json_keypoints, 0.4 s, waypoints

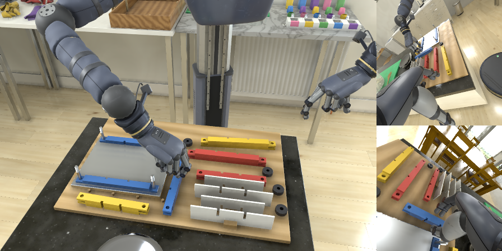R 506 -254 72, 0 0 -100, 45 89 0, 27, tips 15 26 125, 24 68 125, 7 67 125, -10 40 66, -22 39 59. L 440 180 146, 0 0 -100, 5 100 0, 96, tips 15 12 123, 24 -105 124, 6 -106 125, -10 -40 67, -21 -39 60. Base. Camera 1040 -292 635, -77 12 -62, 17 99 -2
{"right": {"points": [506.1, -254.3, 192.1, 495.6, -275.1, 72.1, 516.7, -233.4, 72.1], "thumb": [15.2, 25.8, 124.7], "index": [23.5, 67.6, 125.4], "middle": [6.5, 67.5, 125.4], "ring": [-9.8, 40.1, 66.0], "little": [-21.5, 39.1, 59.1]}, "left": {"points": [440.1, 180.4, 266.4, 443.0, 237.8, 146.2, 437.7, 121.9, 146.7], "thumb": [15.1, 12.3, 123.0], "index": [24.0, -105.5, 124.3], "middle": [6.0, -106.2, 125.3], "ring": [-10.4, -40.0, 66.6], "little": [-21.2, -38.6, 60.1]}, "base": [0.0, 0.0, 0.000]}

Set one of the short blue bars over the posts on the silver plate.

{"right": {"points": [517.4, -246.9, 188.5, 509.0, -268.7, 68.5, 525.6, -224.6, 68.6], "thumb": [15.1, 25.9, 124.7], "index": [23.5, 67.3, 125.4], "middle": [6.4, 67.2, 125.4], "ring": [-9.8, 40.1, 65.7], "little": [-21.0, 38.1, 58.0]}, "left": {"points": [439.8, 180.3, 266.7, 442.6, 237.6, 146.5, 437.3, 121.8, 147.0], "thumb": [15.1, 12.0, 123.1], "index": [23.6, -105.6, 124.3], "middle": [5.5, -106.2, 125.3], "ring": [-10.4, -40.0, 66.8], "little": [-20.8, -38.6, 59.9]}}
